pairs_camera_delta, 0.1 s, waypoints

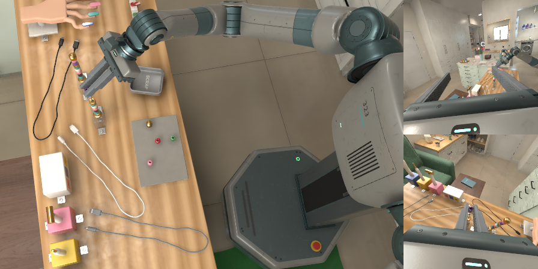R -313 -125 1134, -71 53 46, -48 -84 24, 15. L -97 315 766, -70 -67 23, 71 -64 28, 128. Base. Camera 2115, 9 -31 -95

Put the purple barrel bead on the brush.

R: position x=-2 y=+6 z=+23 rotation rx=+0.3 ry=-0.1 rz=-0.4 grip=-15 | L: position x=+0 y=+0 z=+0 | base forward=-1 left=+0 turn_left=+0.0
